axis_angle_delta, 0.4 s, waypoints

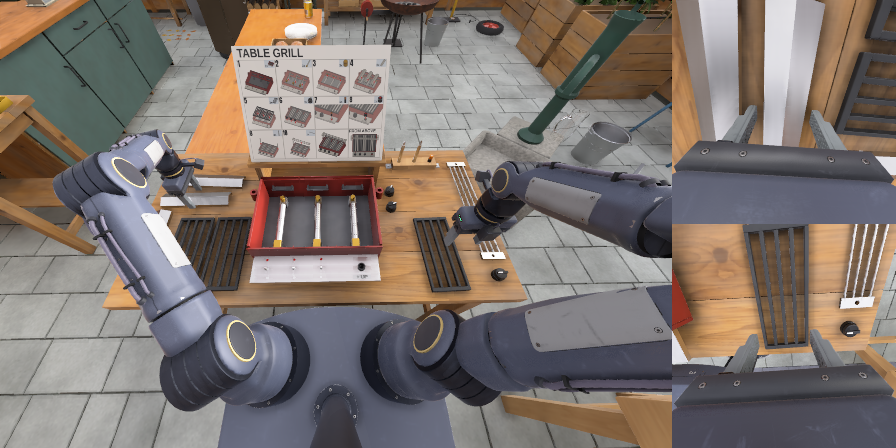R 323 -334 964, 0 0 -100, 3 -100 0, 68. L 573 489 846, 0 0 -100, -100 -1 0, 71. Base. Camera 42 -1 1504, 53 -1 -85, -2 -100 0

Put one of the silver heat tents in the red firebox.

right position: 0.0 0.0 0.0
left position: 0.0 -0.1 -1.2; rotation: -0.02 -0.99 -0.16 0.1
base: 0.0 0.0 0.0
